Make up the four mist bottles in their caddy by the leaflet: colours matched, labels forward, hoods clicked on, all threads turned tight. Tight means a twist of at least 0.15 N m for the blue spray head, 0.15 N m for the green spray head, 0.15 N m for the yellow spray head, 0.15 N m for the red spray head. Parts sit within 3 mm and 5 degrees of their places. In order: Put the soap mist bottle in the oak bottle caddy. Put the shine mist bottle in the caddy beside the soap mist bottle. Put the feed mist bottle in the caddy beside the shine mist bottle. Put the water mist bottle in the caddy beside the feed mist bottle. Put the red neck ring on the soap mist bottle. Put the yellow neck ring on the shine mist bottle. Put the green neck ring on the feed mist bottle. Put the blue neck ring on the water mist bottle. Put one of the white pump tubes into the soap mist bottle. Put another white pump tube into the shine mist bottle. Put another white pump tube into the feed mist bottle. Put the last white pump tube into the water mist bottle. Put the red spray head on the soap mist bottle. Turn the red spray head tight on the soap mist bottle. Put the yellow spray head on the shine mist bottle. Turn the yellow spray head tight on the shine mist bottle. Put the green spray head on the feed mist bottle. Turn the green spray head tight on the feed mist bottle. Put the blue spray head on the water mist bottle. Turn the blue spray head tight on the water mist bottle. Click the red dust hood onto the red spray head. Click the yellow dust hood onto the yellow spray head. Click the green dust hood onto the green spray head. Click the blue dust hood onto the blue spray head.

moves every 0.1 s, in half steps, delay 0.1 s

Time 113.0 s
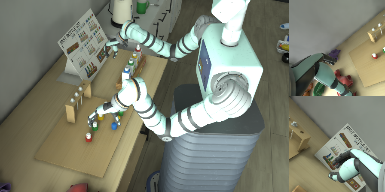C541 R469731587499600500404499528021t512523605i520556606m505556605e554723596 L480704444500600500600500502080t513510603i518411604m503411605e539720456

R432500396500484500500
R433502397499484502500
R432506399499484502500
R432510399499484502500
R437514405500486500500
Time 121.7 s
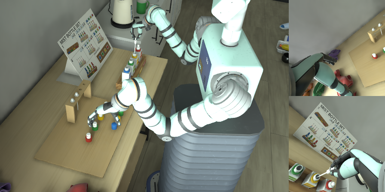C541 R505724627496600502413496549004t512531605i520545606m505548605e580730596 L480704444500600500600500502080t513510603i518411604m503411605e539720456

R502554497e525518468
R503548500t502509497m499494497
R501536498
R502526497
R502520497
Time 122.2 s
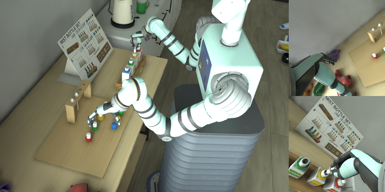C541 R505738627496600502413496549003t512531604i521546606m505548605e585733591 L480704444500600500600500502080t513510603i518411604m503411605e539720456

R501518498
R501516498
R503512500
R504508498
R502506497
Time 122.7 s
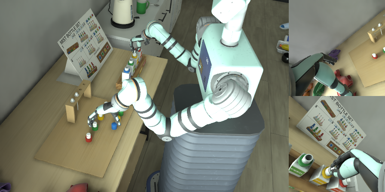C541 R505743627496600502413496549003t513531604i521546606m505548605e587733589 L480704444500600500600500502080t513510603i518411604m503411605e539720456

R501502498
hold
Rt500510497i498495498
Rt501512496i498494497m500494497
Rt501509497i499495498m500495498
R501498498t501503499i500499499m500498499
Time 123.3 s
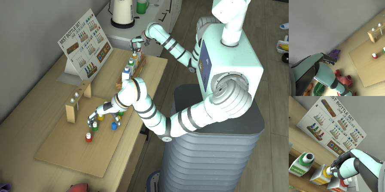C541 R505744627496600502413496549003t512531604i520545605m505548605e587733589 L480704444500600500600500502080t513510603i518411604m503411605e539720456

R501496498t500499500i500501500m500501500
R501494498t500499500i500502500m500502500
R501490498t500498500i500502500m500502500
R501474496t500498500i500503500m500502500
R494458485502498501500t500494500i500508500m500506500
R472454455500492500500t500494500i500509500m500507500
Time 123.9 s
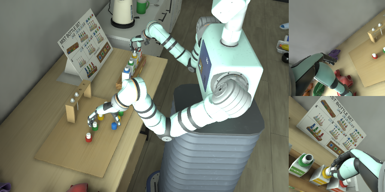C541 R504741626496600502413495549009t512528605i521549605m505551605e585733590 L480704444500600500600500502080t513510603i518411604m503411605e539720456

R447460425498488499500m501505500
R433468407498486499500i500503500
R426474397498484499500
R426480394500484500500
R426484394500484500500
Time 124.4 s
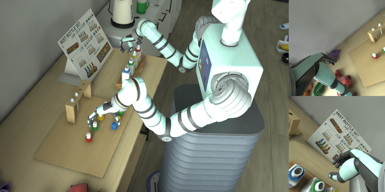C541 R487732604497600501407496538021t512523605i521556605m505556605e566733584 L480704444500600500600500502080t513510603i518411604m503411605e539720456

R426488394498484499500
R426492394498484499500
R424494395500484500500
R426496394500484500500e438476479
R426498394497484500500e437470489
